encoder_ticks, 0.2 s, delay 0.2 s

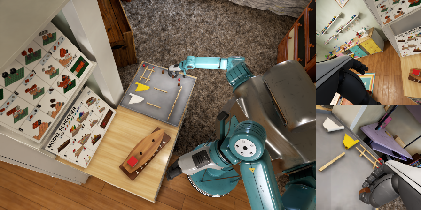R joints -41 33 41 91 41 -38 16, 173 -652 67, 0 -1 -100, 71 -70 0, 12, tips 15 34 124, 21 60 125, 4 60 125. L joints 121 16 -61 84 77 -115 63, 448 71 670, 0 0 -100, -100 0 0, 96, tips 15 12 123, 21 -106 124, 4 -106 125. Torso joints 402. Base. Camera 568 146 1273, -15 -44 -88, -95 33 0
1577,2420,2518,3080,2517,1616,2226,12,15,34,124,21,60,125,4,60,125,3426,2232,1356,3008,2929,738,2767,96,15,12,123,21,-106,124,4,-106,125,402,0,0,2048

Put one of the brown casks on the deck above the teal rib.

1559,2429,2464,3251,2496,1559,2215,0,16,43,121,21,54,123,4,56,123,3426,2232,1356,3008,2929,739,2766,96,15,12,123,21,-106,124,4,-106,125,402,0,0,2048
